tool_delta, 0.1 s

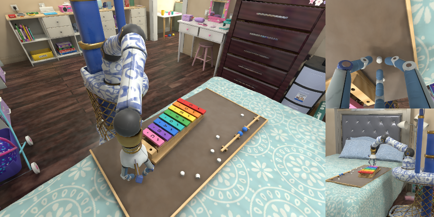R -87 545 295, 0 100 1, -98 0 20, 32, tips 0 -28 147, 19 11 146, -19 11 146. Base. Camera 597, 1 64 77, 100 -1 0

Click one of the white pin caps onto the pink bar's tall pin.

R500500505500500499490t500508498i495497498m505497498 B500500500
